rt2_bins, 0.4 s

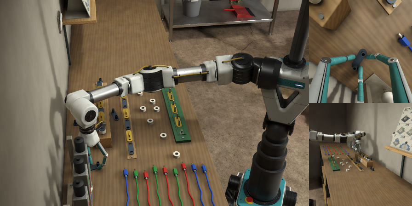R 559 -678 14, 1 0 -100, 73 69 0, 38, tips 0 -25 200, 22 13 200, -22 13 200. Base. Camera 1475 -39 1185, -73 -29 -61, -37 93 0

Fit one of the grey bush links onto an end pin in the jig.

0 129 128 128 128 128 128 208 128 132 128 125 126 128 131 126 128 128 128 128
